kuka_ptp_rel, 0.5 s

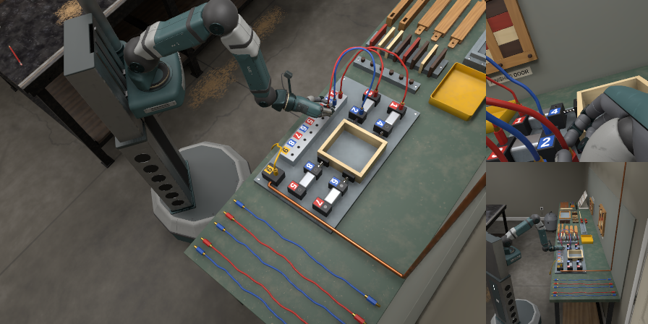R joints 24 56 117 -63 67, 629 -208 913, 84 24 -49, 32 -94 9, 0, tips 18 34 105, 19 55 107, 7 43 74. Torso joints 694. Base. Camera 327 -1014 2100, -3 50 -87, 96 -22 -16

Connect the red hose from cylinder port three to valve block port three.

PTP_REL {A1 -0.27, A2 2.90, A3 -2.03, A4 -0.78, A5 0.09}
GRIP(0.1)
SET_thumb({thumb_x 1.3, thumb_y 9.2, thumb_z -4.8})
SET_index({index_x 1.4, index_y -9.3, index_z -6.3})
SET_middle({middle_x 0.1, middle_y 0.1, middle_z -3.5})
